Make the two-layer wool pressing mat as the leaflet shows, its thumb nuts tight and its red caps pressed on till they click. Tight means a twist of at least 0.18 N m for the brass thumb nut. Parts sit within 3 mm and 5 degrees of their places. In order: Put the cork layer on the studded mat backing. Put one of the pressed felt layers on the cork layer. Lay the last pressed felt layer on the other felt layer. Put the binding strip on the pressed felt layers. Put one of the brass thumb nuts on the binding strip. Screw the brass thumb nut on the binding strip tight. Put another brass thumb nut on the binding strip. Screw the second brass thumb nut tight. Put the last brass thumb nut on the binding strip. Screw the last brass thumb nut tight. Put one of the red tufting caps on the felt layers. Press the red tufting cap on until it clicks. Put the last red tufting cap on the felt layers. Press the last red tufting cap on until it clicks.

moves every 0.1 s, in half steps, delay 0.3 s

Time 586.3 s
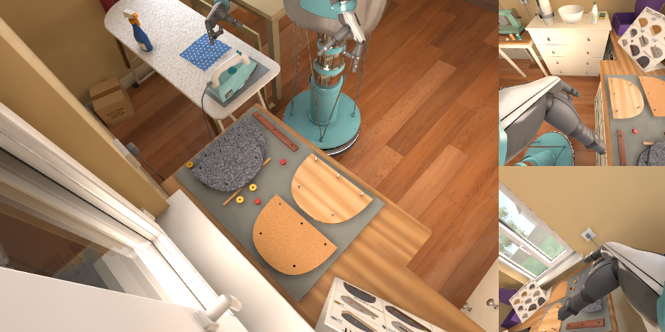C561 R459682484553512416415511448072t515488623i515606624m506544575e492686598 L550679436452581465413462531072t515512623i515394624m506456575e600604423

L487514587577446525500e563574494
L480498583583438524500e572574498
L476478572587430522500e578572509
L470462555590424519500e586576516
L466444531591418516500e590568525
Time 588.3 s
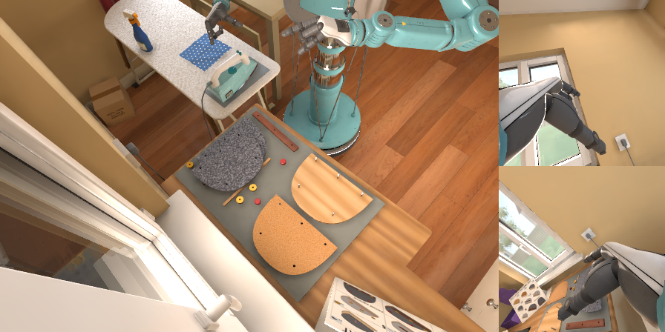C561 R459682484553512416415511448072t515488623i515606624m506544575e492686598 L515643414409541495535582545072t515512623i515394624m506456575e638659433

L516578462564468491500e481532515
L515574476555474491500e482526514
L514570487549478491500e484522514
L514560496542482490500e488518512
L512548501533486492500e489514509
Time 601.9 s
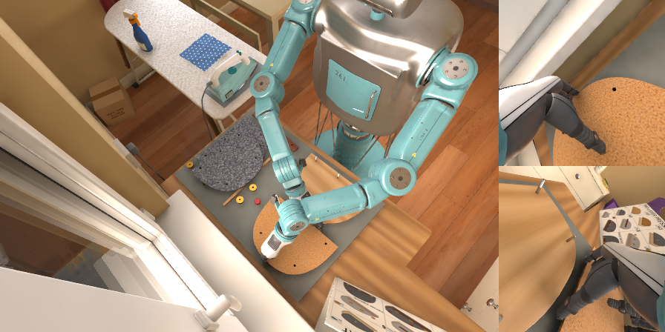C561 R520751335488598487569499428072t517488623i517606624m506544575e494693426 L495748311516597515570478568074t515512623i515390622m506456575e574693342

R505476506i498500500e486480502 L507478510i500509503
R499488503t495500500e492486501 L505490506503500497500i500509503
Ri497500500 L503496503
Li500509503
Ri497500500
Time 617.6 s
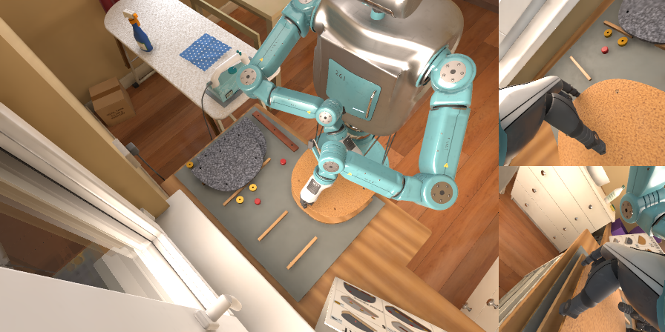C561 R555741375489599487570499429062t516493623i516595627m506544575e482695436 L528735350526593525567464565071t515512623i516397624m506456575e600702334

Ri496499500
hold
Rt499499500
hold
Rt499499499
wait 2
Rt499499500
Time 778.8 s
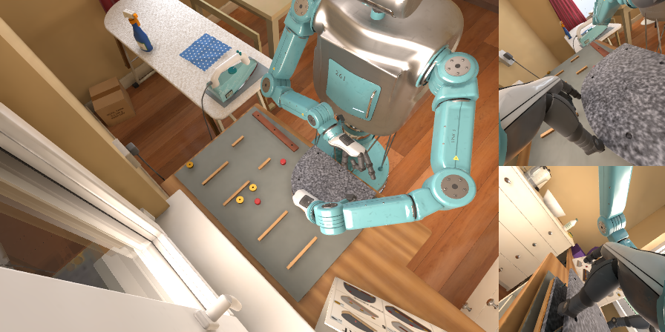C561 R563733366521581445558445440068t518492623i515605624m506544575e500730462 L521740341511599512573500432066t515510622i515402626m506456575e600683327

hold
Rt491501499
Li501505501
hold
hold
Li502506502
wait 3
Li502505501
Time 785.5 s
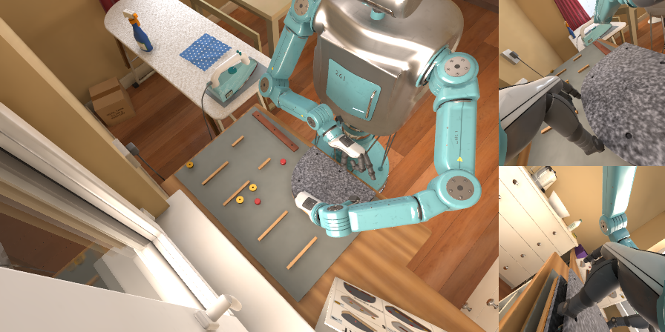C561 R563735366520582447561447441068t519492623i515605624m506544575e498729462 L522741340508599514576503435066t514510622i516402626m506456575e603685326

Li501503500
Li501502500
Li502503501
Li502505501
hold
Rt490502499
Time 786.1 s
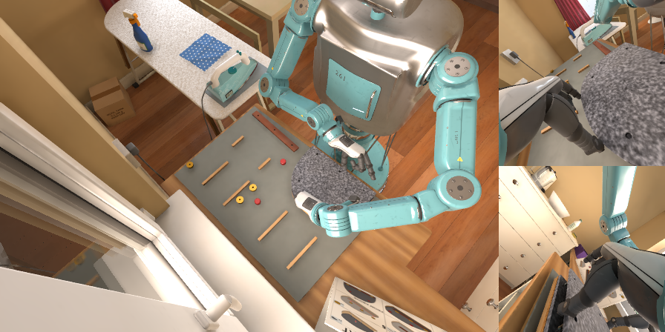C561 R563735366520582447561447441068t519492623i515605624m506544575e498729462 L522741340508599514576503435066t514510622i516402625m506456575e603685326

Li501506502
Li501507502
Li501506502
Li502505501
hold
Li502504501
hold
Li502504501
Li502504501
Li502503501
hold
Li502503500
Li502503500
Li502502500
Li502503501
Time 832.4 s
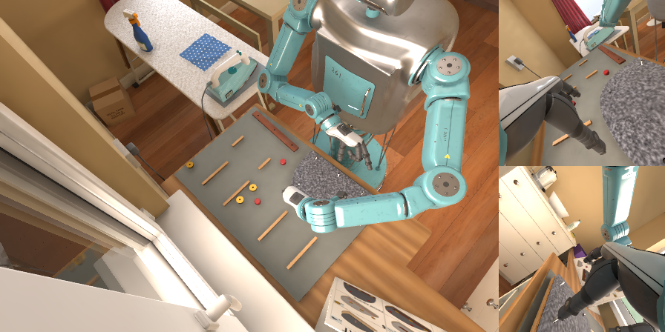C561 R557729374516582446560448439072t515488623i515605624m506544575e497728466 L509734345507599514572505431071t515512623i516396624m506456575e594682328

B500492486
hold
hold
hold
hold
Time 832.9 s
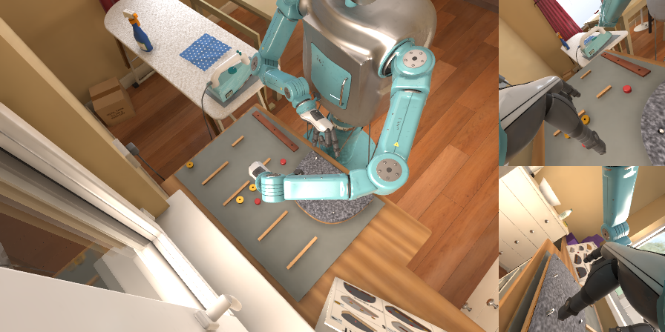C561 R539729387510582444552448433072t515488623i515605624m506544575e490728488 L487734364509599512563504423071t515512623i516396624m506456575e566681337

hold
hold
hold
hold
hold
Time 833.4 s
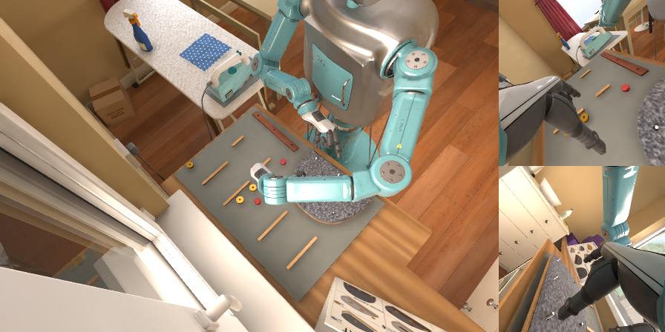C561 R540729386510582444553448433072t515488623i515605624m506544575e490728487 L488734363509599513564504423071t515512623i516396624m506456575e568682337

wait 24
R485498505502506495500 L501500502t500499501i500503501
R466494511505516487500 L500500504500502500500t500493501i500508501
R442490522507528477500 L501500508500506500500t500488501i500513501
R421488529510538469500 L500500511498508501500t500487501
R405486532511544462500 L502498514498510501500t500490500i500505497
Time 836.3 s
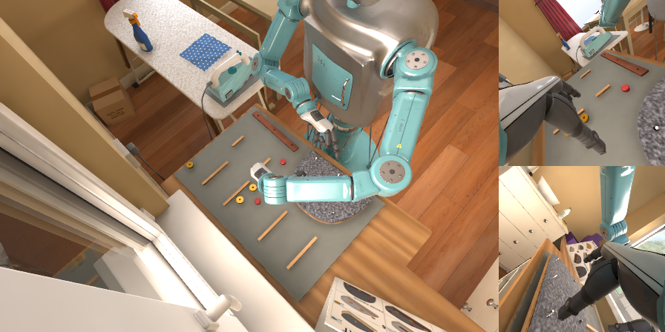C561 R538729387510583445549447430072t515488623i515605624m506544575e490729488 L488734363509599513564504423069t515512623i516398625m506456575e568682337

R401486534511546460500 L501498517497510499500i500507489
R400486536508548459500 L503498521497512499500t500499497i500511482
R400486536508548459500 L502496523498516501500t500495493i500510485
R400486536506548460500 L503496527498518501500t501489485i501508492
R399486534504550461500 L503494531498520501500t500490484i500503498
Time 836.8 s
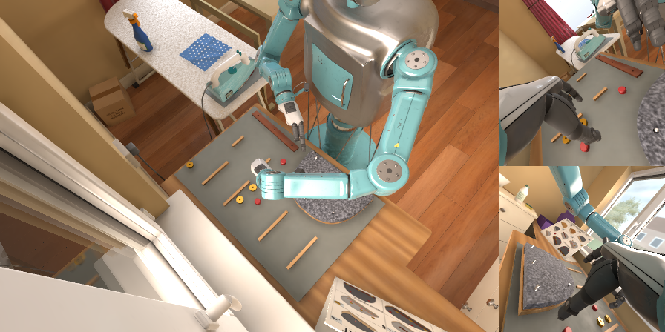C561 R516725395517583447504446416072t515488623i515605624m506544575e493732501 L489734366509599510557503418045t515496624i516417619m506456575e566682337

R400486536502550460500 L504494538498524501500t500490489i500503500
R402486535500550461500 L504492544498530501500t499497502i501506499m500500499
R403488537498550461500 L505494550498534501500t500500499i500501500
R405488536496550462500 L506498557498538501500t500498498
R406486536494550463500 L508500567497544503500t501490495i501507498m500500498e460496523
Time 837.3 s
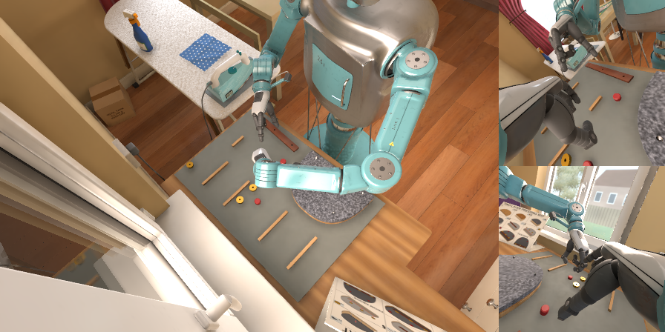C561 R490721405523577441449458425072t515488623i515605624m506544575e498735511 L490732375510599507540502409026t516482607i516427607m506456575e562681339

R410488534494550463500 L509498575497550503500t500502499i500499500m500500501
R417488531494546468500e510504478 L511498583498556505500t500501499i500499500m500500501
R425490527492542473500e491498491 L512500589500560504500t500502500i499495501
R435490525492538477500e488498492 L511502592500562504500
R446492522494532481500 L511506592502562504500
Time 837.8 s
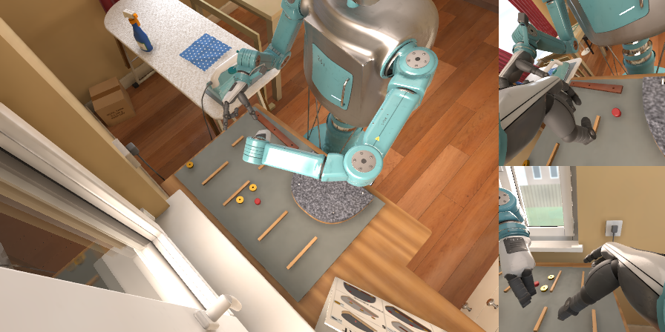C561 R466717414519567428411481458072t515488623i515605624m506544575e504737510 L492731391509600500502500400021t516479606i517430607m506457574e553681345

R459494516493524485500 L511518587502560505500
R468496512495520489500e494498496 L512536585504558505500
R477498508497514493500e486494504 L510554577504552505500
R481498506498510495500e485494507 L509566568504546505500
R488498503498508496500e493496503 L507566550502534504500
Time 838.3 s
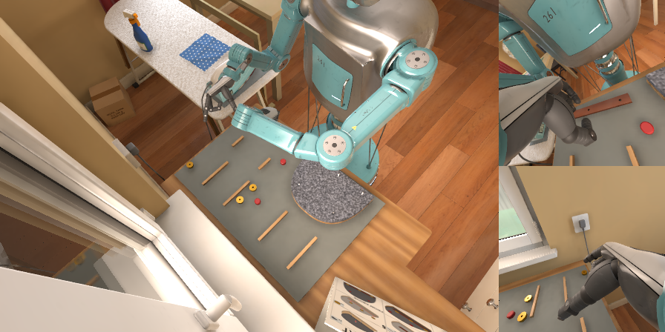C561 R451715419509559420401496486072t515488623i515605624m506544575e502737507 L495734415503600498448500415023t516479606i517427607m506456574e538683358

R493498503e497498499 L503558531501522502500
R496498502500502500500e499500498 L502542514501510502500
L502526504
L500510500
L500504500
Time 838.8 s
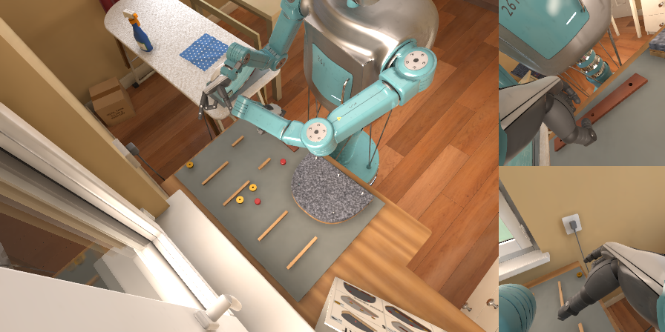C561 R447714420505558418400500494072t515488623i515605624m506544575e500736507 L496750429500600500423500436023t516479606i517427607m506456574e530690374

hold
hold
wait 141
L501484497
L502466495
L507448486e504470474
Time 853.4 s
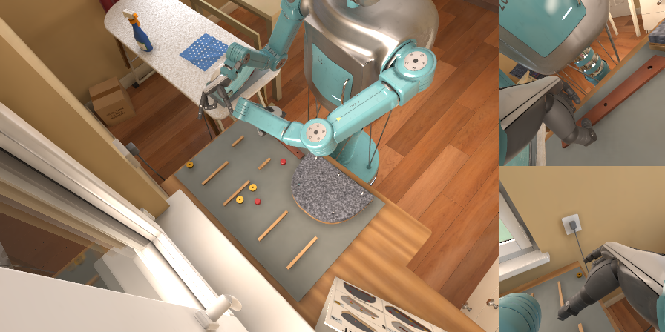C561 R447714420505558418400500494072t515488623i515605624m506544575e500736507 L496752429500600500423500436023t516479606i517427607m506456574e530692375

L513442475e508468464
L518470466e516484462
L519510465
L513540475502498499500
L507554486
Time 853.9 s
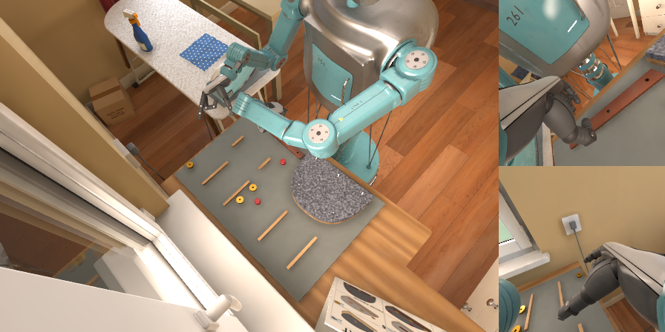C561 R447714420505558418400500494072t515488623i515605624m506544575e500735507 L498743426499600500423499436023t516479606i517427607m506456574e531687370

L504544494
L502528499
L500512500
hold
hold
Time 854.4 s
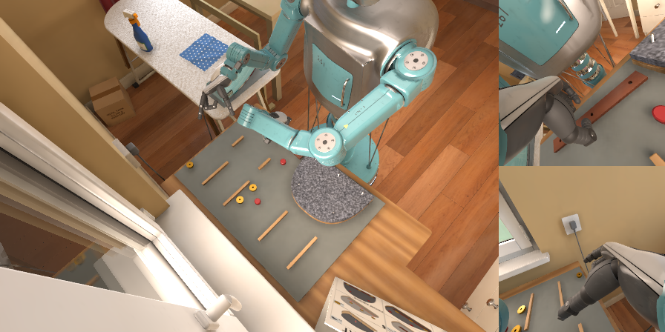C561 R447714420505558418400500494072t515488623i515605624m506544575e500736507 L501751420500600501424500435023t516479606i517427607m506456574e535692366

hold
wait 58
L500510500
L500520500
L500526500
L499526498
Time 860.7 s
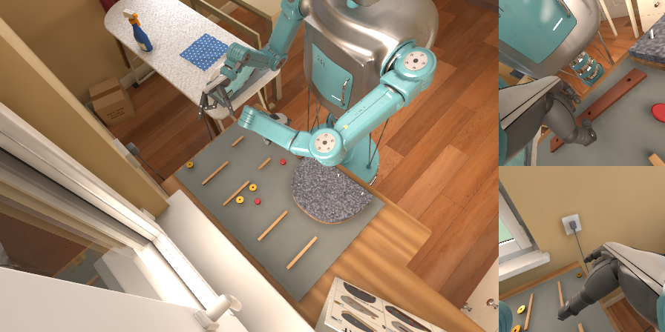C561 R447714420505558418400500494072t515488623i515605624m506544575e500736507 L501752420499600501424500435023t516479606i517427607m506456574e536692367

L500520500
L500514500
hold
hold
Lt500498500i500502501
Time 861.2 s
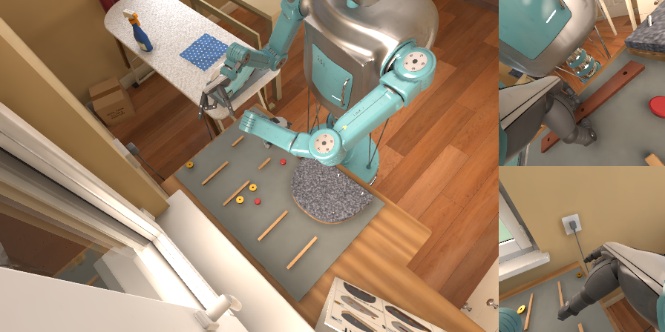C561 R447714420505558418400500494072t515488623i515605624m506544575e500736507 L501758420500600501424500435023t516479606i517427607m506456574e536695368

Lt501495500i501504501
hold
Li500504500
Li500505500
Lt500499500
Lt500498500i500504501
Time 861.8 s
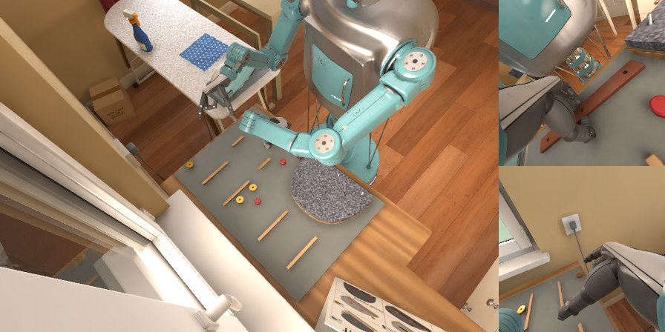C561 R447714420505558418400500494072t515488623i515605624m506544575e500736507 L501758420500600501424500435017t517475606i517430607m506456574e536696368

Lt500497500i500504501
Lt500501500i500500501
L499504498t500499499i500501499m500500499
Lt500497499i500503499m500500497
hold
Lt500497499i500504499m500500497
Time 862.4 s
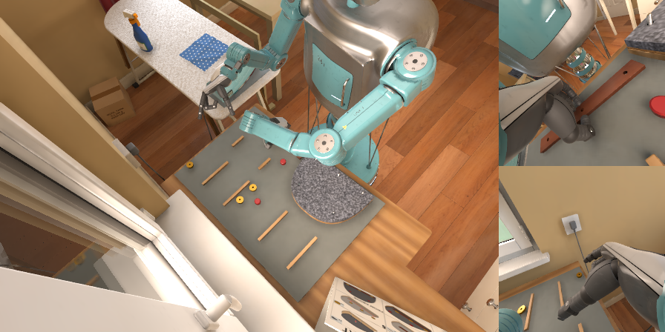C561 R447714420505558418400500494072t515488623i515605624m506544575e500736507 L501758420500600501424500435013t517474606i517435607m506456574e536696368

L500496500t501497499i501504499m500500497
L500490500m500500497
L500484500t500497499i501505499m500500497e497486493
L500478500
L500468500m500500497
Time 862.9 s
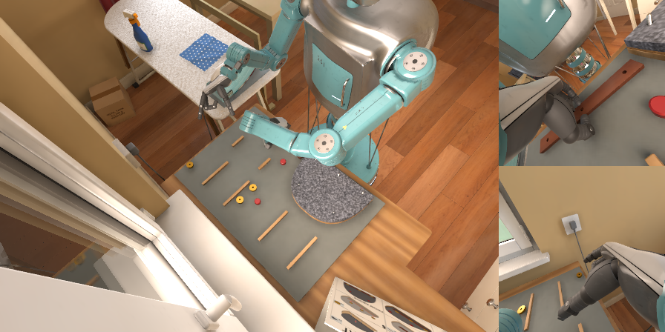C561 R447714420505558418400500494072t515488623i515605624m506544575e500736507 L501758420500600501424500435012t518472606i518435607m506456569e536696368

L500458500
L500446500m500500497
L500440500
L500440500
L500448500m500499499
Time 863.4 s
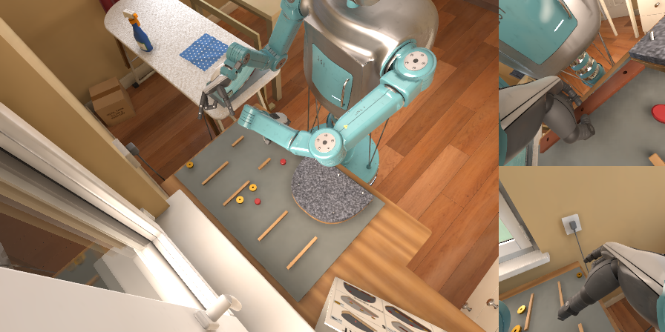C561 R447714420505558418400500494072t515488623i515605624m506544575e500736507 L501750420499600501424500435011t518472607i518435608m506456565e535692366

L499462498
L500474500e497482497
hold
hold
L500500500
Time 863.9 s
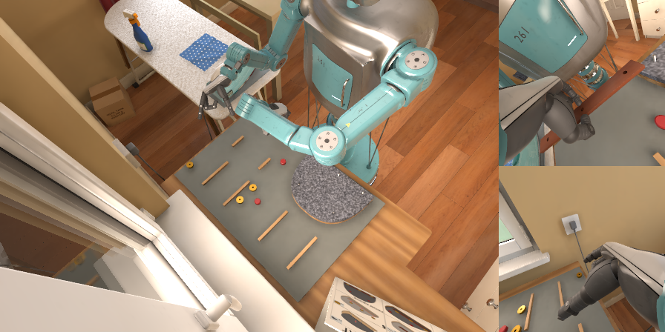C561 R447714420505558418400500494072t515488623i515605624m506544575e500736507 L501737420499600501424500435012t518472607i518435608m506455563e535686364

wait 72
L501500497
L512500488498500501500i501505497
L526500475
L547498457496498500500
L563498441494498501500
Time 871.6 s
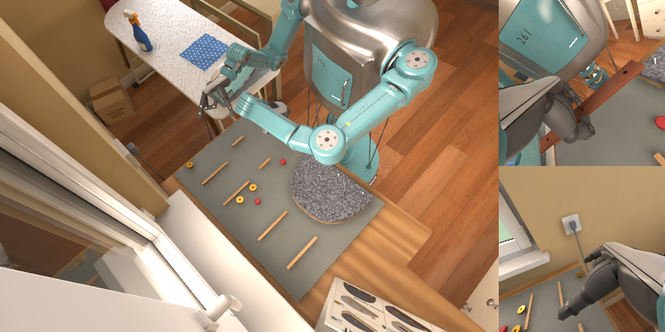C561 R447714420505558418400500494072t515488623i515605624m506544575e500736507 L501736420500600501424500435012t518472607i518435608m506455563e534684363

L575498429e569490429
L580498425496500500500e578486430
L581498422497498499500e586488437
L581500422e593492443
L581502422501498497500e598492449
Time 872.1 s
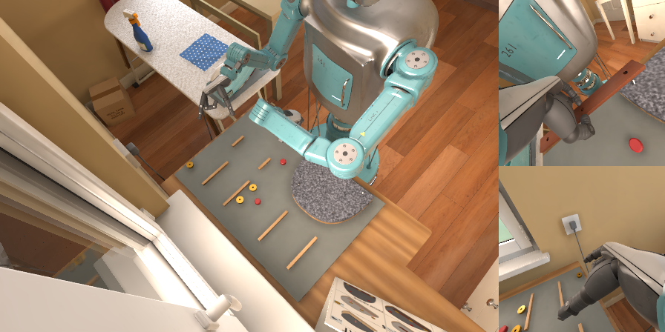C561 R447714420505558418400500494072t515488623i515605624m506544575e500736507 L514736408498600497425497434012t518472607i518435607m506455563e546684350

L579504423500496496500e601488457
L579510423503496497500
L576518426505496498500
L564528438505498498500
L549534454504498498500
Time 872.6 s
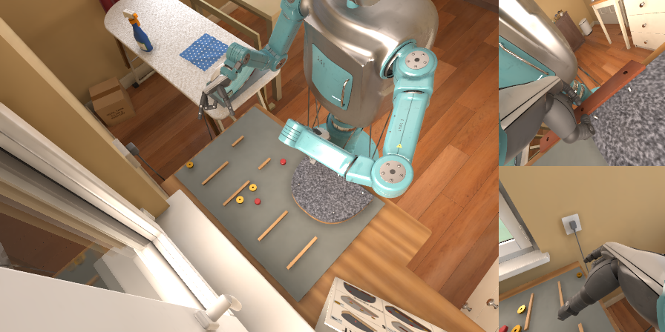C561 R447714420505558418400500494072t515488623i515605624m506544575e500736507 L535736387499600496426496433012t518472607i518435607m506455563e572681335

L529530472
L512520488
L503510497
hold
hold
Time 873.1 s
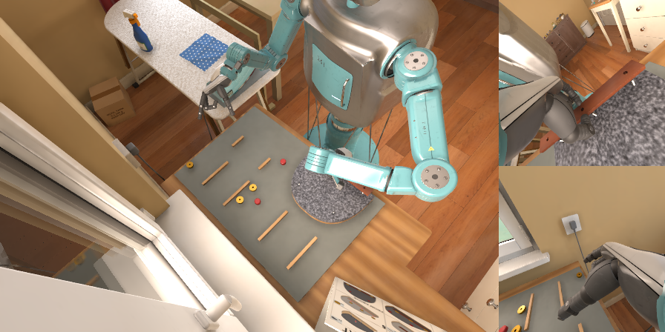C561 R447714420505558418400500494072t515488623i515605624m506544575e500736507 L550743373500600500428500431012t518472607i518435607m506455563e592681332

L500500500
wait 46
L498504501
L498510501
L498512501
L498510501
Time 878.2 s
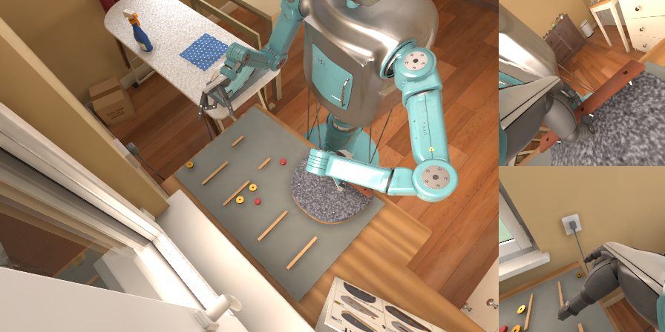C561 R447714420505558418400500494072t515488623i515605624m506544575e500736507 L550744372500600500428500431012t518472607i518435607m506455563e593681332

L498506501
L500506500
L500504500500496500500
L499502498500494500500
L499502498500492500500
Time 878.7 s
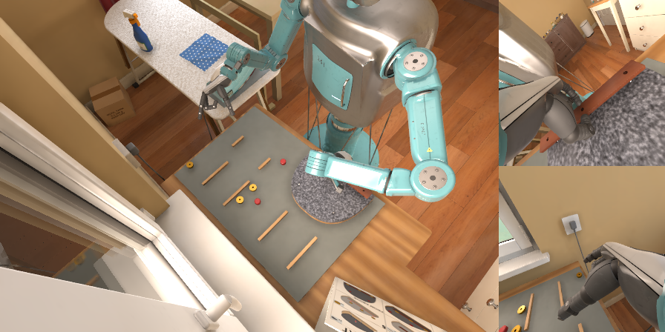C561 R447714420505558418400500494072t515488623i515605624m506544575e500736507 L550746372500600500428500431012t518472607i518435607m506455563e592682332

L502502499500494500500
L502502499500502500500
L503500501500510500500
L501500502500514500500
L499502503500512500500
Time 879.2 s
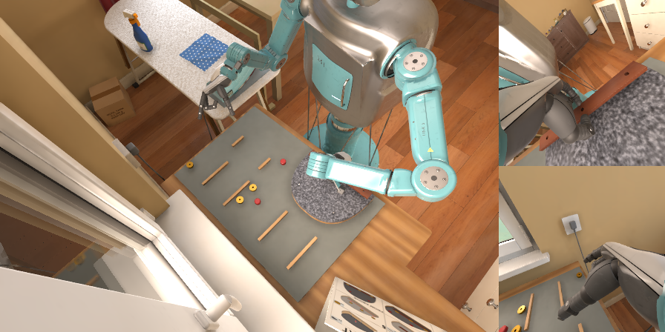C561 R447714420505558418400500494072t515488623i515605624m506544575e500736507 L550747372500600500431500428012t517472607i518435607m506455563e593682332

L498502501500504500500
L498502501500496500500
L500502500500494500500
L502502499500494500500
hold
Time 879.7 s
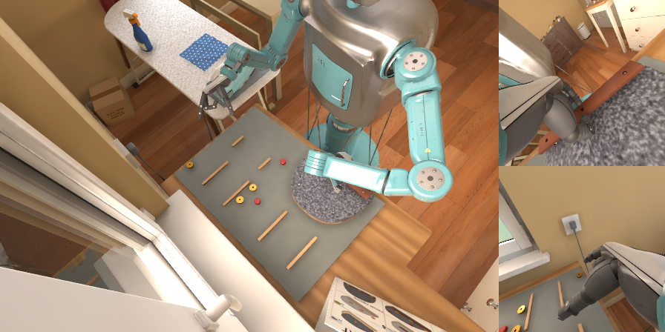C561 R447714420505558418400500494072t515488623i515605624m506544575e500736507 L550747373500600500425500434012t518472607i518435607m506455563e591683332

L500500500
hold
hold
hold
hold
hold
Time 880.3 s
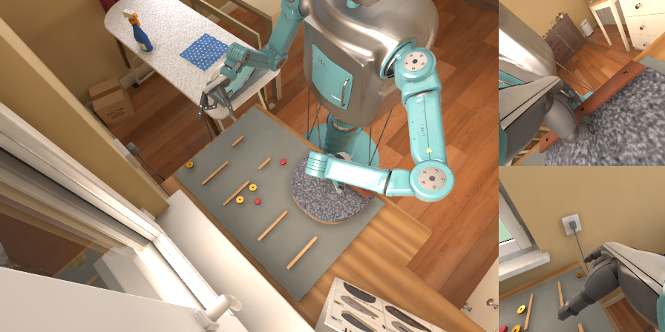C561 R447714420505558418400500494072t515488623i515605624m506544575e500736507 L550748372500600500428500431012t518472607i518435607m506455563e592683332

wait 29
L500506500
L500510500
L500510500
L500508500t501498499i500503499
Lt500499500i500501500
L500502500t500501500i500499500
Lt499502500i500499500
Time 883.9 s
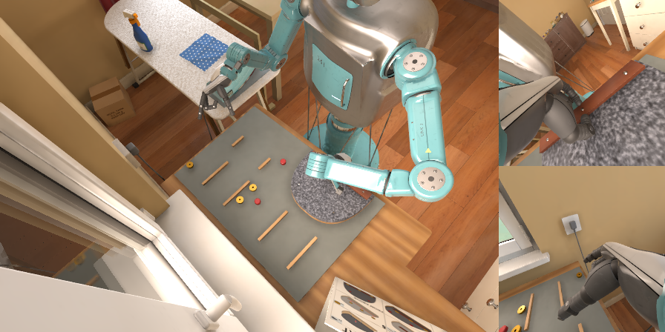C561 R447714420505558418400500494072t515488623i515605624m506544575e500736507 L550749372500600500428500431012t518472607i518435607m506455563e592684332

Lt499502500i500498500
Lt500503500i500498500
Lt499505500i499494500m500500502
Lt499507500i499492500m500501506
Li499494500m500500506
Lm500500506
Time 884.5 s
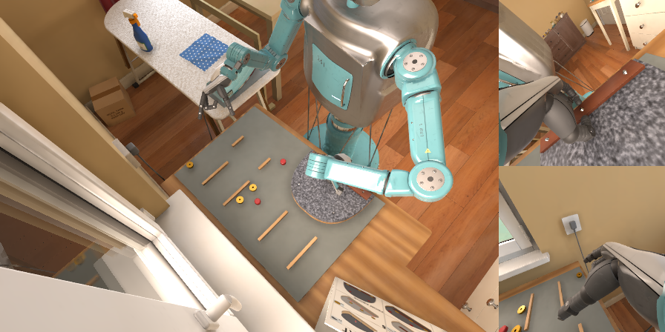C561 R447714420505558418400500494072t515488623i515605624m506544575e500736507 L550750372500600500428500431016t517475607i518433608m506455563e592684332

Lm500500505
L500496500m500501504
L500492500
L500482500
L500472500m500500501e500482496
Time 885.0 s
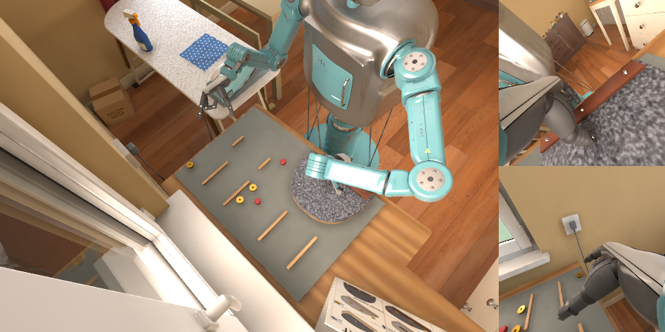C561 R447714420505558418400500494072t515488623i515605624m506544575e500736507 L550750372500600500428500431026t516482607i517425608m506456571e592684332

L500460500
L500452500
L500454500
L500464500
L499480498
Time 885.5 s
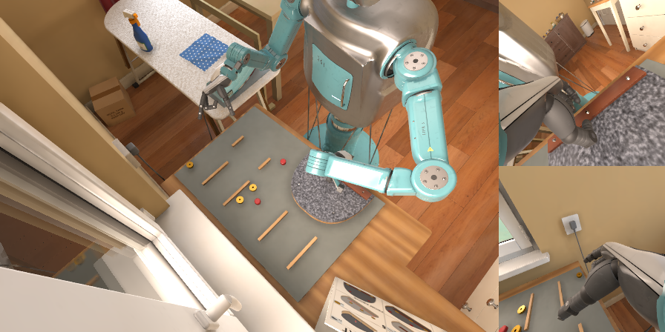C561 R447714420505558418400500494072t515488623i515605624m506544575e500736507 L550744372500600500428500431026t516482607i517425608m506457574e592681332

hold
L500500500
hold
hold
hold
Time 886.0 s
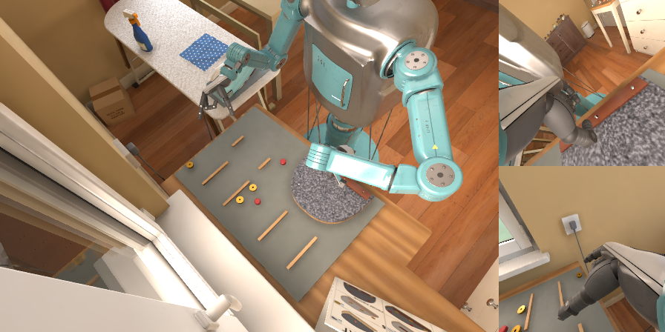C561 R447714420505558418400500494072t515488623i515605624m506544575e500736507 L550736372500600500428500431026t516482607i517425608m506457574e593678331

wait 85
R500498500 L500498500
R500486500e515490489 L500486500e505508506
R502468499498500501500e525476478 L500470500e511510515
R503454501e528464474 L501456502e511504519
R501450502e521458473 L501450502e508496518
R498450501e519456474 L500450500e506492519
R499458498e521456478 L500458500e505492520
R500474500e527460486 L500472500e505494520
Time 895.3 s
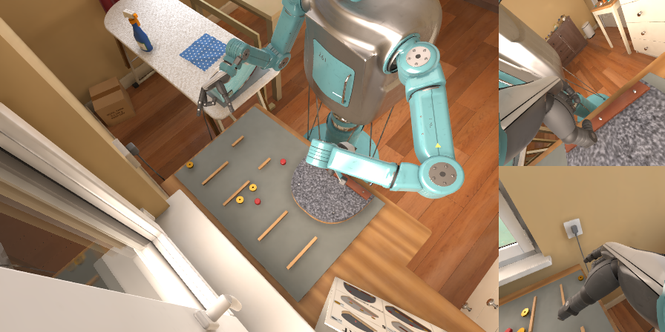C561 R447708420505557418400499494072t515488623i515605624m506544575e503731503 L550731372500600500428500431026t516482607i517425608m506457574e595679333

R500492500502500499500e524478489 Le503506516
hold
hold
L499498498
hold
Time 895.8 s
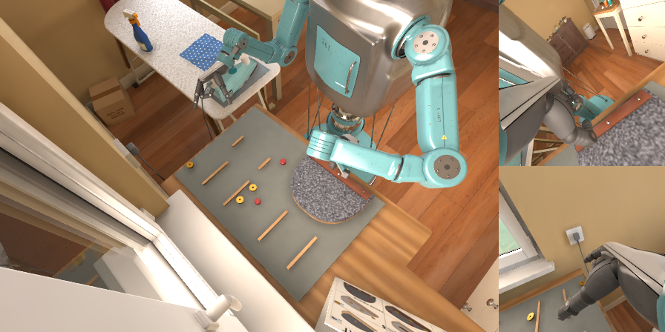C561 R447699421505557418400500494072t515488623i515605624m506544575e509721499 L550721372500600500428500431026t516482607i517425608m506457574e596678338

hold
hold
hold
hold
Li500499502
Lt501504507i500493509m499499510
